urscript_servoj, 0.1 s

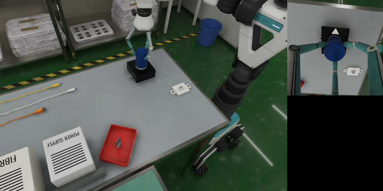R joints 104 75 -85 133 100 -98 -88, 450 -323 131, -1 0 -100, -84 55 1, 56, tips 0 -36 200, 29 16 199, -29 17 200. Torso joints 268. Base. Camera 900 269 729, -40 -49 -78, -81 58 5
servoj([1.8090, 1.3119, -1.4911, 2.3182, 1.7372, -1.7038, -1.5441])
rq_move(174)
set_thumb([0.000, -0.036, 0.200])
set_index([0.029, 0.016, 0.199])
set_middle([-0.029, 0.017, 0.200])
set_torso([0.268])
set_base([0.000, 0.000, 0.0000])

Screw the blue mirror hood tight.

rq_move(202)
set_thumb([0.000, -0.007, 0.191])
set_index([-0.005, -0.003, 0.187])
set_middle([0.006, -0.004, 0.186])
